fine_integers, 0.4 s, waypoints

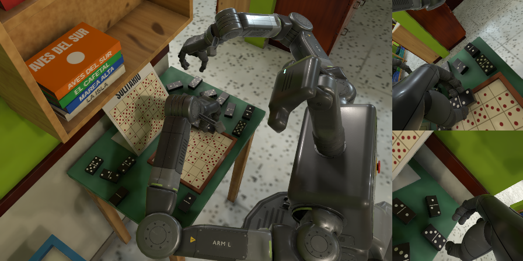R 582 -291 70, 0 0 -100, 100 0 0, 39, tips 15 20 124, 24 74 125, 7 74 125, -10 40 66, -21 39 60. L 460 -89 51, -1 -4 -100, 23 97 -4, 23, tips 15 -28 124, 24 -66 126, 6 -66 125, -10 -42 56, -22 -42 51. Base. Camera 301 473 877, 19 -53 -83, -94 -34 0
58221,-29137,6980,-22211,-22180,-10,3905,1495,1978,12424,2366,7352,12546,651,7413,12522,-973,4020,6635,-2137,3941,5976,45993,-8923,5091,-3704,-31128,675,2316,1524,-2760,12444,2415,-6554,12557,629,-6598,12491,-1042,-4192,5595,-2200,-4190,5077,0,0,0

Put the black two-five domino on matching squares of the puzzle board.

58235,-29149,6968,-22214,-22185,2,3917,1506,1955,12425,2363,7339,12543,648,7418,12518,-976,4026,6662,-2151,3961,5988,46129,-8811,3653,-3362,-31134,899,830,1824,-4260,12044,2215,-5654,12357,600,-5947,12234,-1042,-4292,5595,-2144,-4148,5100,9,11,1
